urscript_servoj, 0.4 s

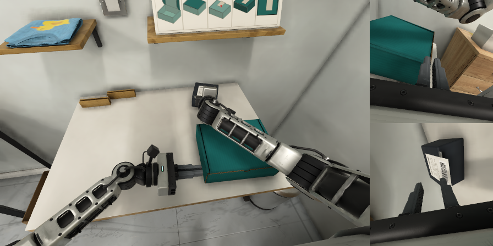R joints 32 21 -48 86 -21 -62 -18, 615 -174 911, 88 -21 -43, -41 15 -90, 32. L joints 10 26 -50 98 -72 42 -83, 304 -77 890, -1 -99 -14, -99 -1 11, 6. Torso joints 479. Base. Head -8 50. Camera 116 -11 1347, 64 -9 -77, -14 -99 0
servoj([0.5546, 0.3630, -0.8396, 1.4992, -0.3717, -1.0756, -0.3063]) # right
rq_move(180) # right
servoj([0.1723, 0.4453, -0.8725, 1.7083, -1.2584, 0.7321, -1.4399]) # left
rq_move(241) # left
set_torso([0.479])
set_base([0.000, 0.000, 0.0000])
set_head([-0.1389, 0.8738])

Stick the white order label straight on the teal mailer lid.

servoj([0.6553, 0.3298, -0.9277, 1.4403, -0.2312, -1.2226, -0.3126]) # right
rq_move(236) # left
